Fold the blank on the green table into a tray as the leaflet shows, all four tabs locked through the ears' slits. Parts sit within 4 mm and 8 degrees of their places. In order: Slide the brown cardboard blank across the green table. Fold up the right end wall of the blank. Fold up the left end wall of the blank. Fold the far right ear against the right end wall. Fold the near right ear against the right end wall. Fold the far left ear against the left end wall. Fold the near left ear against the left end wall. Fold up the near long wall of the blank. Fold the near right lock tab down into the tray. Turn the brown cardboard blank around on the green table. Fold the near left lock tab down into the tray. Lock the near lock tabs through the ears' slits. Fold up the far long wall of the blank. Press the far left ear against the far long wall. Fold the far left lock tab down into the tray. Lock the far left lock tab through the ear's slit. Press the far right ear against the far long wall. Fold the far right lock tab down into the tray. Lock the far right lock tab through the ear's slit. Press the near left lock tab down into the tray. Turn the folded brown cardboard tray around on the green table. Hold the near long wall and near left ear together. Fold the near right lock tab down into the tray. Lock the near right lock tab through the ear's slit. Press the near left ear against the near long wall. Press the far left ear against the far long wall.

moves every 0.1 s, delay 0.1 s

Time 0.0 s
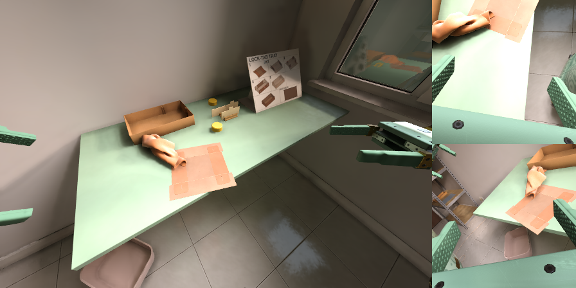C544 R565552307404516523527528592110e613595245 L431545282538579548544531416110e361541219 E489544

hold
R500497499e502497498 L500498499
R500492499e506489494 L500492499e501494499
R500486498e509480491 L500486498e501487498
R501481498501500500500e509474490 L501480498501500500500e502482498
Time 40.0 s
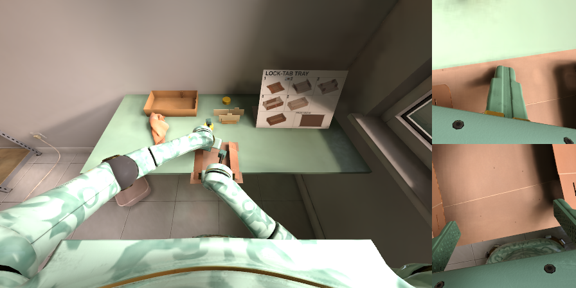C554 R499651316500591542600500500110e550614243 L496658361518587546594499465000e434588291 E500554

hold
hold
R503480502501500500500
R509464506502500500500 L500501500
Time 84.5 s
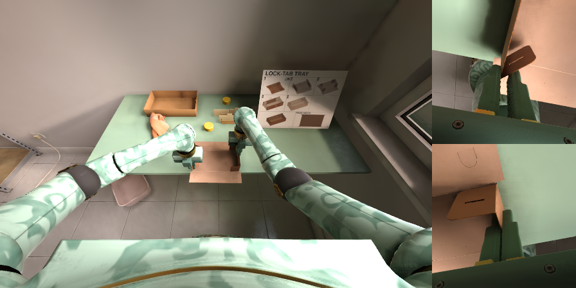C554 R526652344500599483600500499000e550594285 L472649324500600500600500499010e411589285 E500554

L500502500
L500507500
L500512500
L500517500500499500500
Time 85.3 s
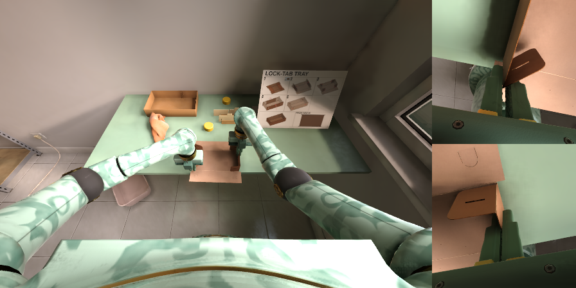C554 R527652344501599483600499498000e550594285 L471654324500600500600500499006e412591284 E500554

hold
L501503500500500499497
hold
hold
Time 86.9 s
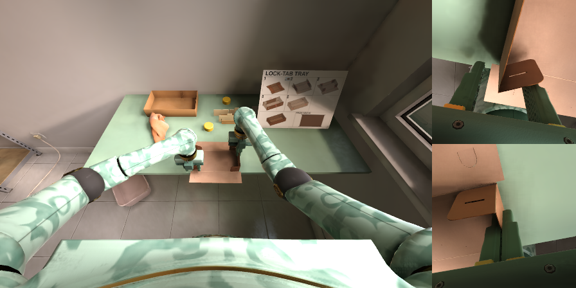C554 R526652344500598483600500499000e550594285 L473653323500600499600500499049e413591283 E500554

L500463506
L497469516
L495486524500500500494
L494505528
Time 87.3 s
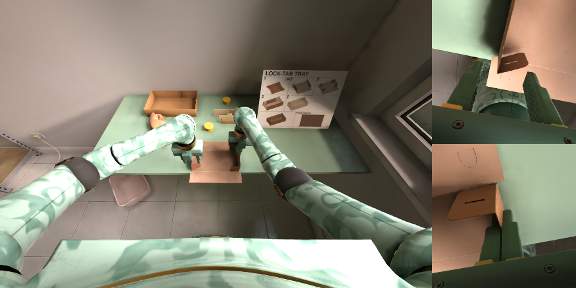C554 R526652344500598483600500499000e550594285 L472640328500600500600500499048e411585288 E500554

L495523522
L497535511
L499532494
L500517477
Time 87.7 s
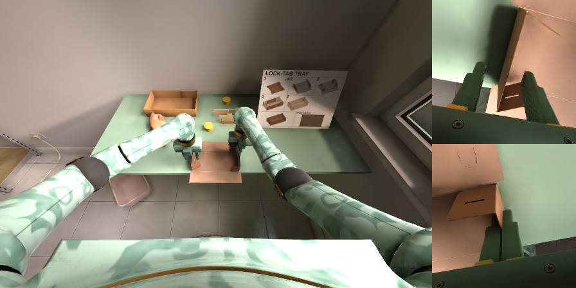C554 R526652344500598483600500499000e550594285 L470650335500600499600500499042e416586289 E500554

L499505470
L499500473e488508487
L500500482
L500501491
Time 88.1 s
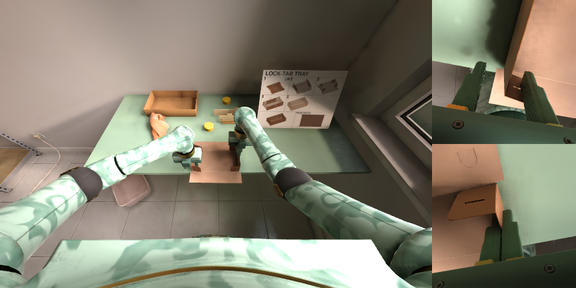C554 R526652344500598483600500499000e550594285 L470652324501600500600499499042e412590284 E500554

L501500508
L501500530
L501499547
L501498553
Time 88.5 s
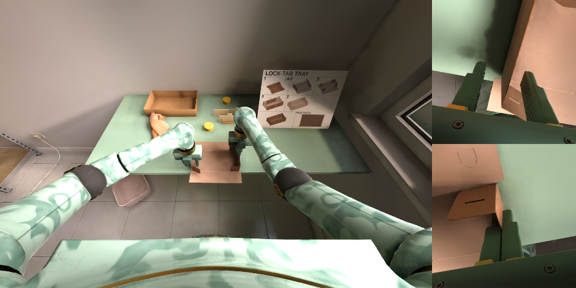C554 R526652344500599483600500499000e550594285 L470653332500600499600500499042e414590285 E500554

L501498549
L501498540
L500498528
hold
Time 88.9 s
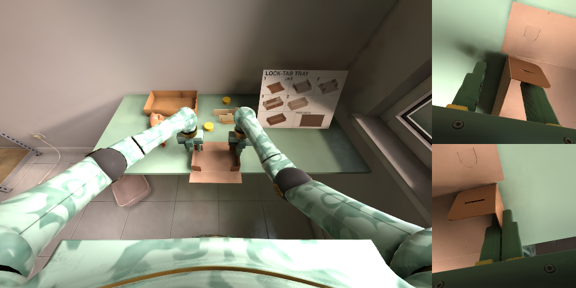C554 R526652344500598483600500499000e550594285 L471653350500600498600500499042e427584294 E500554

L499499498504500500500
L499500484508499500500
L499500472511500500478
L500499463512500500500
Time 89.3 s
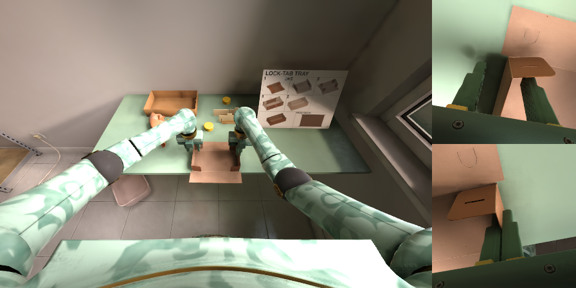C554 R526652344500598483600500499000e550594285 L470653348500600506600500499042e424585293 E500554

L500499468509500500500
L500500482
hold
L501500500500500500500
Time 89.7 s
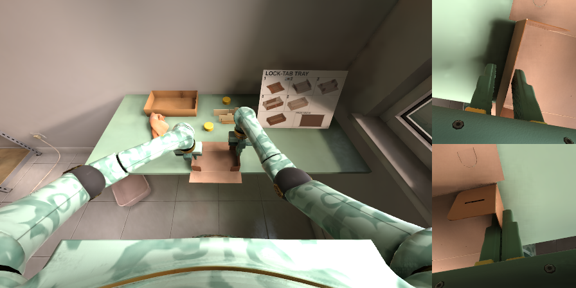C554 R526652344500598483600500499000e550594285 L470652338500598517600500499020e413590285 E500554

L501500500500500500488
hold
hold
hold
L500499500500500500493
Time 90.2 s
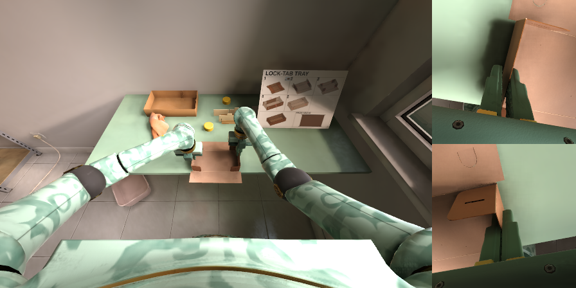C554 R526652344500598483600500499000e550594285 L471652338500599517600500499007e413590285 E500554

hold
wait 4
L499500499
hold
hold
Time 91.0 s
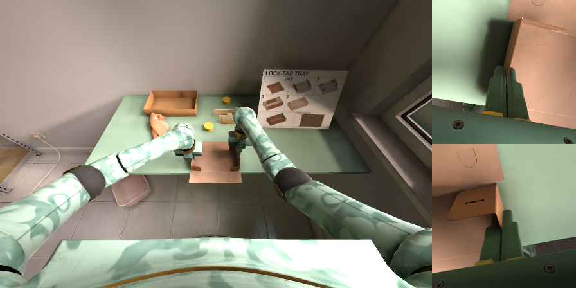C554 R526652344500598483600500499000e550594285 L471652338501599517600499498000e413590285 E500554

R501500500500500500500
hold
hold
L499500500500499500520
hold
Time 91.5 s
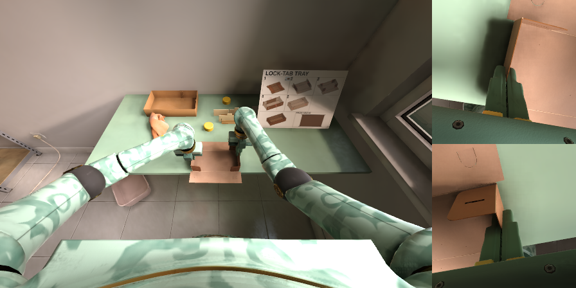C554 R526652344500598483600500499000e550594285 L471652338501599517600499498000e413590285 E500554

hold
hold
R499499499 L500487499501500500508
L498467497
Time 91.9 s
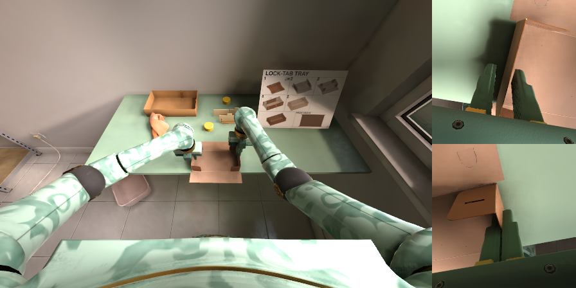C554 R526652344500598483600500499000e550594285 L470652338501599517600499499020e413590285 E500554

L491457490505501500505
L480462481510500501500
L472472473514500501503
L468479469517500500500
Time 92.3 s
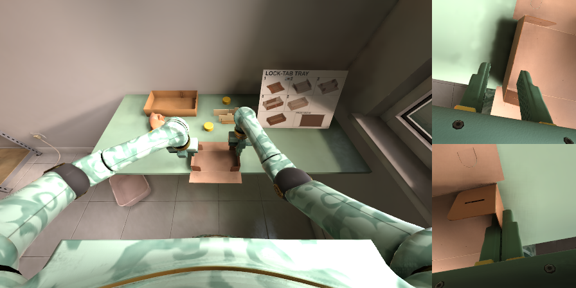C554 R526652344500598483600500499000e550594285 L466638334501597525600499499033e404586283 E500554

L468484467517500500503
L468485465517499499500
L476489468515498495500
L490496475510496489500
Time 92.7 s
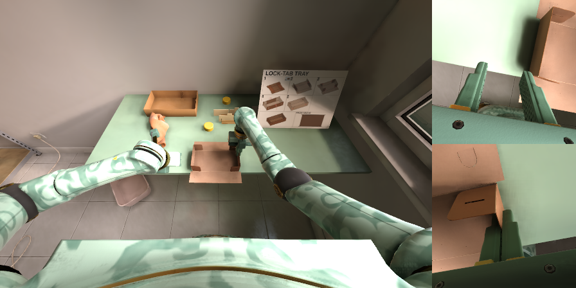C554 R526652344500598483600500499000e550594285 L453629321501588548600499499039e385583268 E500554

L502503481504496485500
L510507487500496483500
L513509489499495483500
L513510490498495483500
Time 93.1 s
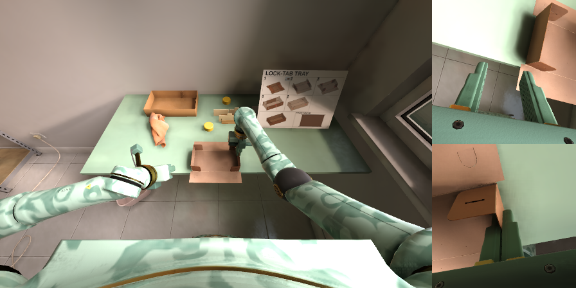C554 R526652344500598483600500499000e550594285 L452630312515582556598479504039e377579256 E500554

L513509490498496483500
L513509491498496482500
L513508490499496482500
L513508490499496483500
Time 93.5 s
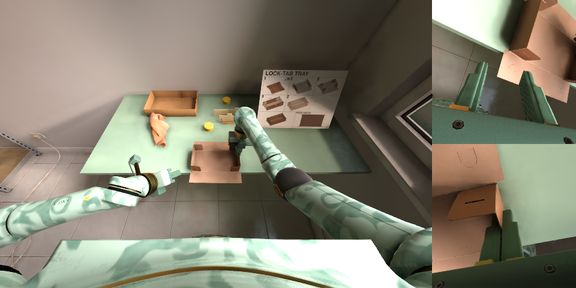C554 R526652344500598483600500499000e550594285 L458634308531577555589455512039e375579251 E500554

L513508491498495483500
L514508491498495482500
L513508491499495482500
L513508491499496483500
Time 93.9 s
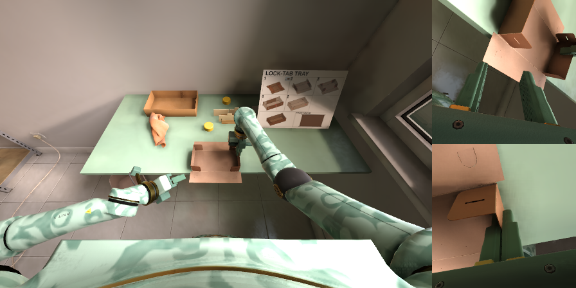C554 R526652344500598483600500499000e550594285 L464637304546569556573435519039e375581244 E500554

L512508491499496483500
L512507491499495483500
L512507491498495483500
L512507491498496483500
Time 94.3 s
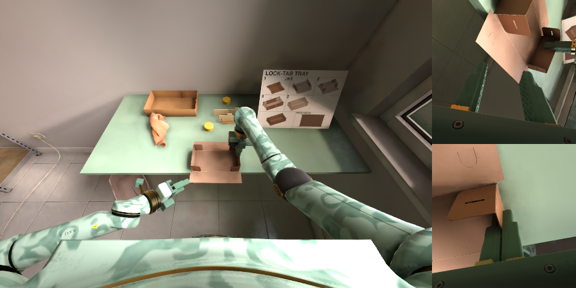C554 R526652344500598483600500499000e550594285 L469641300558556558553419525039e377586236 E500554

L513507491499496482500
L512507491499495482500
L511507491499495483500
L511508491499495483500
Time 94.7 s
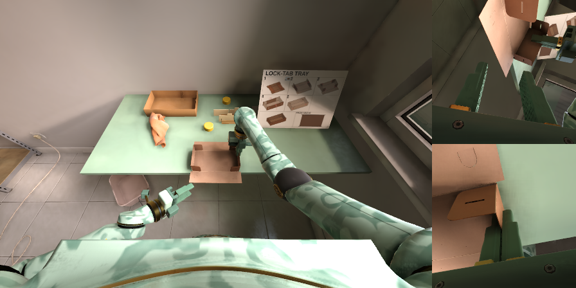C554 R526652344500598483600500499000e550594285 L475644297567542561529409530039e385593223 E500554

L513510495501496484500
L515513502506496485500
L516516509511497489500
L517518515515499494500
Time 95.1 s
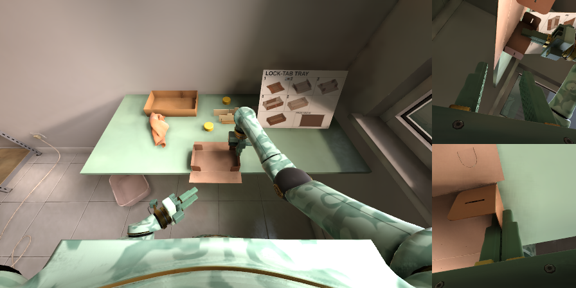C554 R526652344500598483600500499000e550594285 L480648295571524566505404529039e400601211 E500554

L516519520517500498500
L515519521518499500500
L512514516514499500500
L507506507
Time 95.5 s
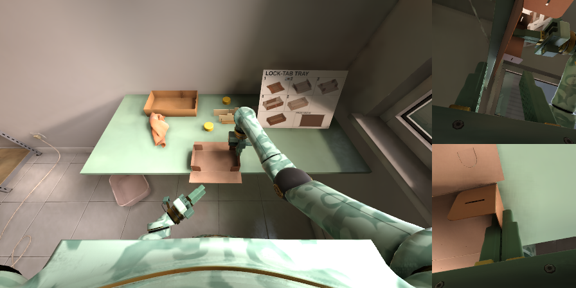C554 R526652344500598483600500499000e550594285 L487657302572503570499400505039e420610215 E500554

hold
hold
hold
L509500510500501500491
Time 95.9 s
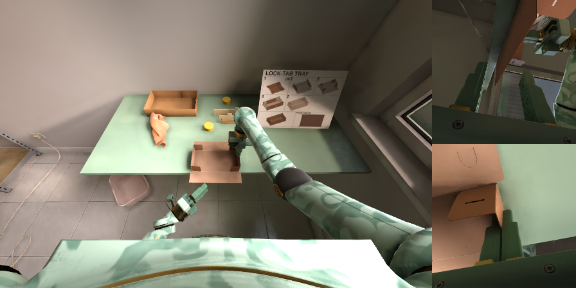C554 R526652344500598483600500499000e550594285 L489659304572499570499400500039e424612218 E500554

L518500520500501500481
L520499523
L518499519
L511499511
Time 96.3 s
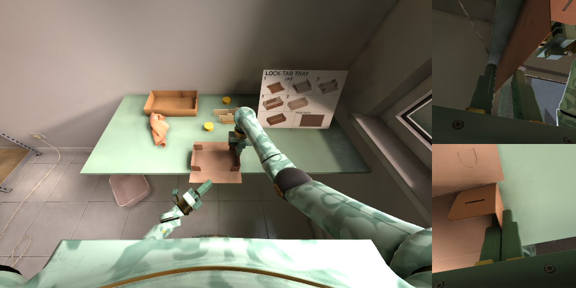C554 R526652344500598483600500499000e550594285 L494659311572499569499400500020e427613224 E500554

hold
L500500500
L499500500500500501488
hold
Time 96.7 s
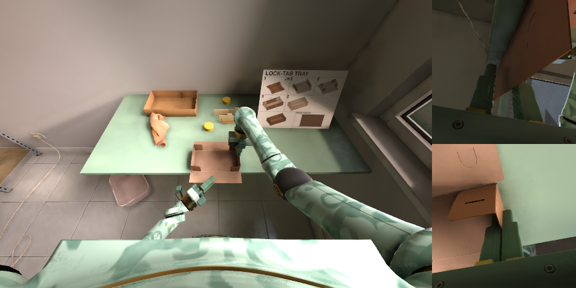C554 R526652344500598483600500499000e550594285 L497659314572499569499400500020e430614227 E500554

hold
hold
L500499499499500500500
L501497500492500500500
L501495500485499500500
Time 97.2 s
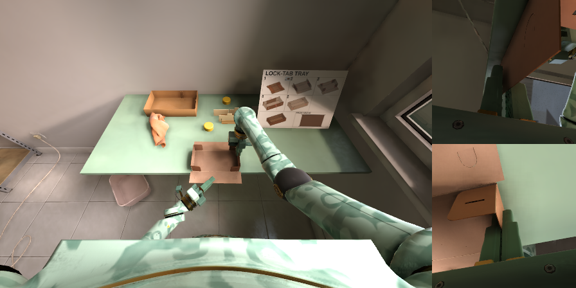C554 R526652344500598483600500499000e550594285 L497659314572501569500400501006e429614227 E500554

L500494500482498500500
L500494500481498500500
L501494501481498501500
L501493502481498501500
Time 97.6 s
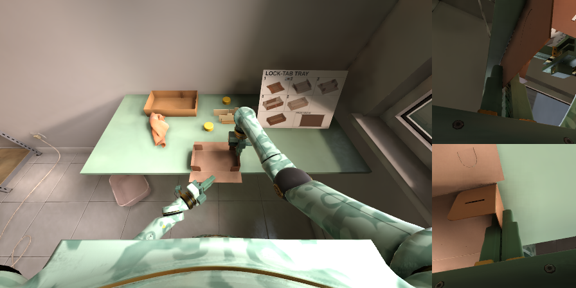C554 R526652344500598483600500499000e550594285 L497656314570517569500403524006e421612226 E500554

L500494503481499501500
L500494503481499502500
L500495503481499502500
L500495503481499502500e482486537
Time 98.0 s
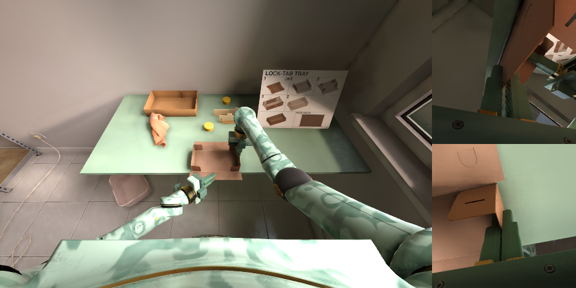C554 R526652344500598483600500499000e550594285 L497654315568537563500413550006e407608238 E500554

L500495504481499502500e487486535
L501495504481499502500e490485537
L500496504481499502500
L500495505481499502500
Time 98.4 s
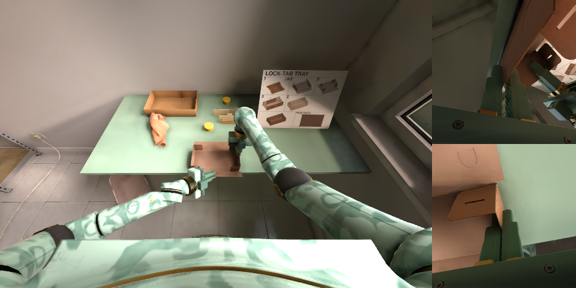C554 R526652344500598483600500499000e550594285 L497652317565555552501431572006e401603253 E500554

L500495506481499502500
L501495506481499502500
L501496506481500502500
L502496506481500502500
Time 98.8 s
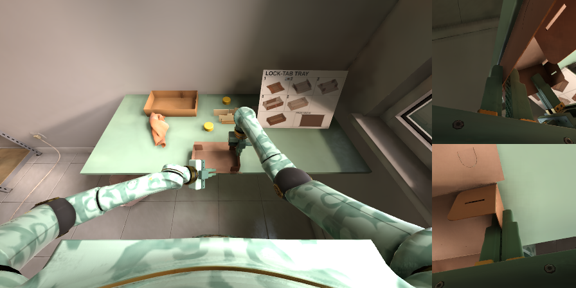C554 R526652344500598483600500499000e550594285 L497650319562569536501453588006e400596267 E500554

L501496507481500502500
L501497507481500502500
L501498507481500503500
L501498506482500502500
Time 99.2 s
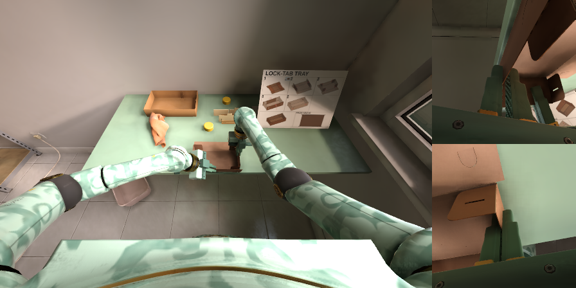C554 R526652344500598483600500499000e550594285 L497650321560579516502479598006e402588280 E500554

L501498504489500501500
hold
L500499500
hold
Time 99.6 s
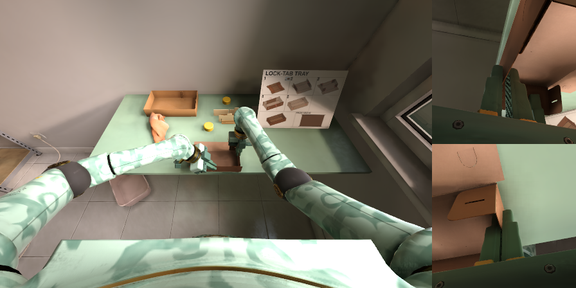C554 R526652344500598483600500499000e550594285 L497649323558582502502496600006e406585285 E500554

hold
hold
hold
L507504499499500507500
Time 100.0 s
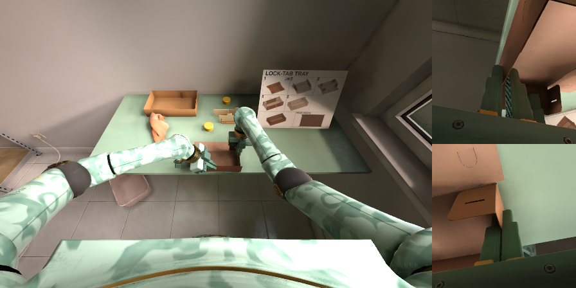C554 R526652344500598483600500499000e550594285 L497649323558582502502496600006e406585285 E500554

L514509498499499513500
L517510499499499516500
L516510499499500516504
L515509499500500516504
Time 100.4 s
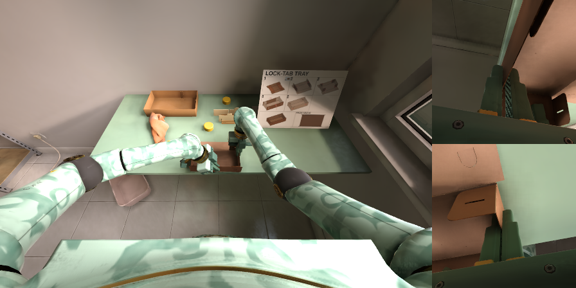C554 R526652344500598483600500499000e550594285 L502652323545589501502498600006e415585290 E500554

L514509499500499515497
L512508499500499510500
L508508500
L503507500
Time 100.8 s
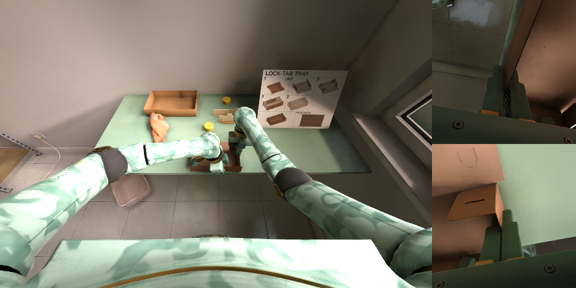C554 R526652344500598483600500499000e550594285 L507656323527596501502498600004e428583295 E500554

L500506499
L501504499
hold
hold
